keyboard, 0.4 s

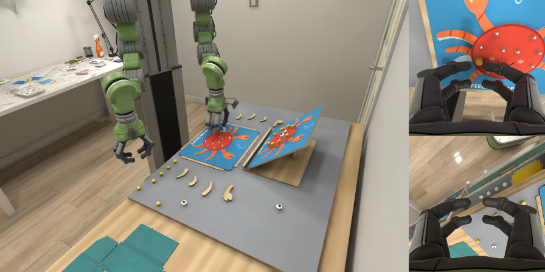R -263 505 695, 0 100 0, 87 0 49, 19, tips 18 -17 130, 18 17 130, -18 17 131, -18 -18 131. L 26 538 927, 1 100 -1, -45 0 -89, 18, tips 18 17 131, 18 -17 130, -18 -17 131, -18 17 131. Base. Camera 580, -3 53 85, 100 6 0

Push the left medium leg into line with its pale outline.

L> d16 r3 w12 k1 q27 l5
